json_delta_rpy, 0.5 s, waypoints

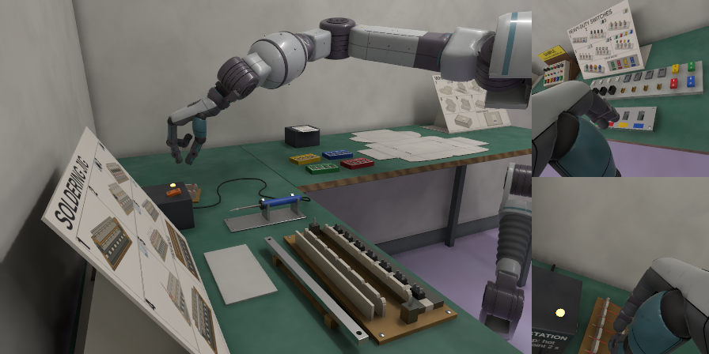R 570 -898 926, 12 -13 -98, 53 -83 18, 0, tips 22 45 153, 24 70 155, 8 54 93. L 718 -22 1033, 0 0 -100, -100 0 0, 119, tips 22 14 152, 30 -130 154, 6 -130 154. Camera 1232 -228 1174, -80 -50 -32, -52 85 -3

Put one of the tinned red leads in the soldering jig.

{"right": {"position": {"x": -36.7, "y": -13.5, "z": -56.8}, "rotation": {"roll": 0.1, "pitch": -0.1, "yaw": -5.4}, "thumb": {"thumb_x": 0.0, "thumb_y": 0.9, "thumb_z": 0.4}, "index": {"index_x": 0.1, "index_y": 0.0, "index_z": 0.3}, "middle": {"middle_x": 0.9, "middle_y": 0.9, "middle_z": -0.3}}, "left": {"position": {"x": -0.1, "y": -0.2, "z": -0.1}, "rotation": {"roll": 0.1, "pitch": 0.0, "yaw": 0.0}}}
